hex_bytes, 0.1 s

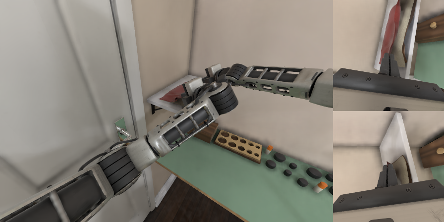R 191 233 617, -25 41 88, 41 87 -29, 2. L 72 234 448, -28 42 87, 41 87 -29, 2. Base. Head 0 34. Camera 616, 0 56 83, 100 0 0

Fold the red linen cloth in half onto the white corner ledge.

7FA7A680A800800800FFF7FD7A7809800800800FFF800800800800800
